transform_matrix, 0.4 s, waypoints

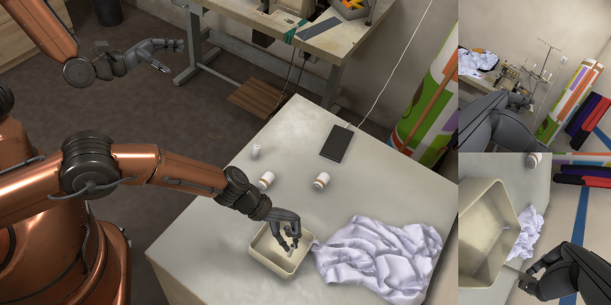R 723 -179 793, 20 -72 -67, 97 25 1, 2, tips 14 28 105, 13 48 106, 6 37 54, -8 36 48. L 489 213 1064, 93 -35 -11, -36 -93 -6, 81, tips 13 10 103, 18 -89 104, 3 -89 105, -11 -90 102. Camera 525 -497 1599, 9 60 -79, 99 -13 1
right matrix: -0.160 0.968 0.195 0.723 0.648 0.252 -0.719 -0.179 -0.745 0.012 -0.667 0.793; gripper: 0.002; thumb: 0.014 0.028 0.105; index: 0.013 0.048 0.106; middle: 0.006 0.037 0.054; ring: -0.008 0.036 0.048
left matrix: 0.083 -0.358 0.930 0.489 -0.098 -0.932 -0.350 0.213 0.992 -0.062 -0.113 1.064; gripper: 0.081; thumb: 0.013 0.010 0.103; index: 0.018 -0.089 0.104; middle: 0.003 -0.089 0.105; ring: -0.011 -0.090 0.102

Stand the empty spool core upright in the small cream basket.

right matrix: -0.153 0.967 0.201 0.724 0.654 0.252 -0.714 -0.181 -0.741 0.023 -0.671 0.743; gripper: 0.001; thumb: 0.015 0.036 0.103; index: 0.014 0.041 0.104; middle: 0.006 0.037 0.055; ring: -0.008 0.035 0.049
left matrix: 0.084 -0.358 0.930 0.489 -0.098 -0.932 -0.350 0.213 0.992 -0.062 -0.113 1.064
